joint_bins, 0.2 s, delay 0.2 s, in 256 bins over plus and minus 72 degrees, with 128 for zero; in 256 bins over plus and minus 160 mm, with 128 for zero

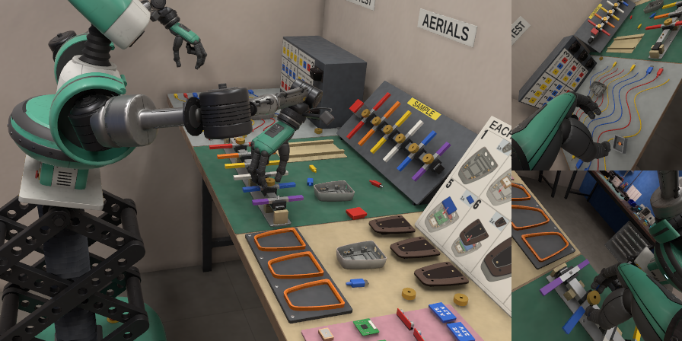R joints 122 39 -111 89 122 -115 -151, 466 -221 74, -1 0 -100, -94 -33 1, 31, tips 15 24 124, 24 70 125, 6 70 125, -10 40 66, -21 39 60. L joints 118 108 -80 105 109 -81 -27, 399 500 174, 0 1 -100, -90 43 0, 50, tips 15 -14 125, 24 -79 125, 7 -80 125, -10 -40 66, -21 -39 59. Torso joints 158. Base. Camera 64 -1384 670, 27 86 -42, 96 -28 4

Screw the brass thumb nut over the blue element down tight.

128 130 128 126 134 132 140 11 129 136 125 127 125 127 128 125 126 128 128 126 128 128 126 128 128 128 128 128 128 128 132 128 128 128 128 128 128 128 128 128 128 128 128 128 128 128 128 128 128 128
